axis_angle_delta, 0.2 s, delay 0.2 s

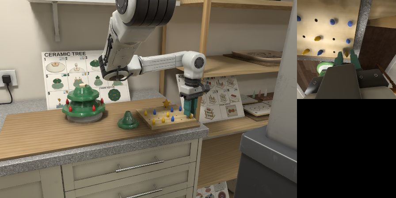R 554 -372 55, 0 0 -100, 10 -99 0, 25. Base. Camera -157 291 450, 80 -50 -34, -52 -85 2

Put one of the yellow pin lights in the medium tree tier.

position: 0.0 0.0 -1.1; rotation: -0.84 -0.42 0.33 0.1; gripper: 2.2
base: 0.0 0.0 0.0
